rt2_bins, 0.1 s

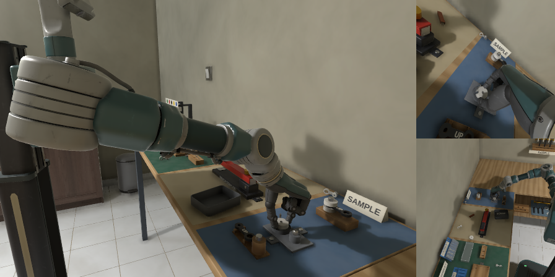R 579 -326 31, 1 1 -100, 98 21 1, 15, tips 14 24 125, 15 63 125, 6 45 62, -10 43 56, -22 42 51. Camera 310 -812 358, 18 95 -24, 98 -19 -1

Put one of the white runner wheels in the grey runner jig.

0 128 128 128 128 128 128 254 128 128 128 128 128 128 128 128 128 128 128 128 128 128 128
